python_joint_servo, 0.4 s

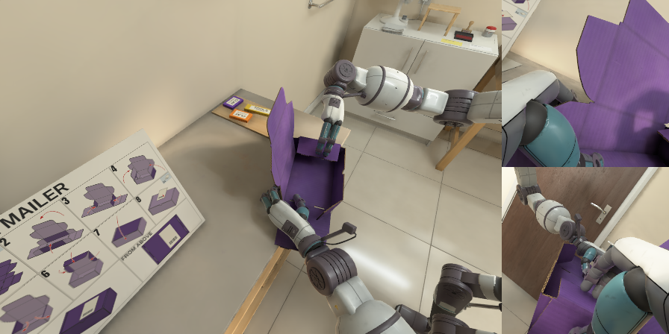R joints 74 31 -41 85 107 -82 -69, 712 -48 870, -9 40 -91, -22 88 41, 56, tips 21 20 153, 30 96 155, 6 96 155. L joints 34 42 -22 110 32 -15 70, 729 169 822, 41 -81 -42, -91 -32 -27, 43, tips 26 -28 152, 30 -91 154, 6 -92 154. Torso joints 416. Base. Camera 581 588 1416, 38 -56 -74, -82 -58 2
right.servo_j([1.298, 0.541, -0.714, 1.475, 1.869, -1.426, -1.209])
right.gripper.move(0.056)
right.move_thumb(0.021, 0.020, 0.153)
right.move_index(0.030, 0.096, 0.155)
right.move_middle(0.006, 0.096, 0.155)
left.servo_j([0.585, 0.726, -0.387, 1.917, 0.563, -0.268, 1.217])
left.gripper.move(0.043)
left.move_thumb(0.026, -0.028, 0.152)
left.move_index(0.030, -0.091, 0.154)
left.move_middle(0.006, -0.092, 0.154)
torso.move(0.416)
base.move(0.000, 0.000, 0.000)

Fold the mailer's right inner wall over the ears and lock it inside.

right.servo_j([1.296, 0.539, -0.718, 1.468, 1.864, -1.428, -1.212])
right.gripper.move(0.053)
right.move_thumb(0.021, 0.022, 0.154)
right.move_index(0.030, 0.097, 0.155)
right.move_middle(0.006, 0.094, 0.154)
left.servo_j([0.590, 0.727, -0.381, 1.928, 0.564, -0.284, 1.218])
left.gripper.move(0.067)
left.move_thumb(0.016, -0.011, 0.153)
left.move_index(0.030, -0.100, 0.154)
left.move_middle(0.006, -0.099, 0.154)
base.move(0.000, 0.000, 0.001)
